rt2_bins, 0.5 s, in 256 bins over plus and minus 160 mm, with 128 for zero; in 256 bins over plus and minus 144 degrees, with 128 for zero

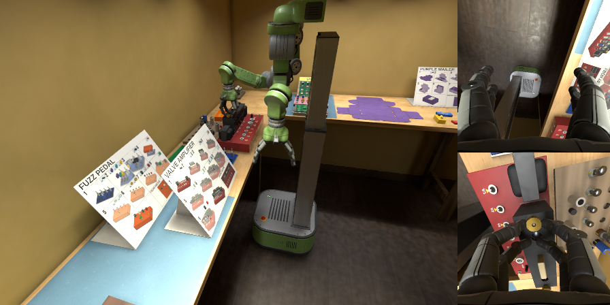R 372 106 187, -1 -4 -100, 99 -15 0, 20, tips 18 -17 147, 18 19 147, -18 12 145, -18 -12 145. L 44 574 203, 0 0 -100, 99 12 0, 126, tips 18 74 147, 18 -74 147, -18 -74 147, -18 74 147. Base. Camera -44 1382 722, 28 -81 -51, -95 -30 -4

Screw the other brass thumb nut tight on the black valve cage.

0 130 128 128 128 128 134 210 128 124 129 129 133 129 128 127 128 128 129 128 128 128 128 128 128 128 0 128 128 128 128 128 128 128 128 128 128 128 128 128 128 128
